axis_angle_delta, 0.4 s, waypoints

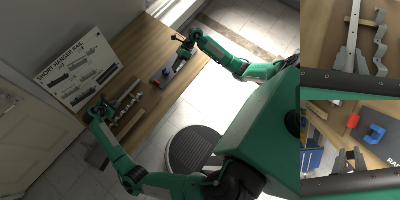R 519 -175 124, 0 71 -70, 55 -59 -59, 17. L 660 183 33, -1 -72 -70, -100 1 1, 19. Base. Camera 297 324 1006, 22 -27 -94, -77 -63 0

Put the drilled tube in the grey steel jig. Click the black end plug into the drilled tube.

right position: 0.1 -8.9 0.5; rotation: 0.00 0.71 -0.70 22.0; gripper: 0.0
left position: 0.0 0.0 0.7; gripper: 0.0
base: 0.0 0.0 0.0
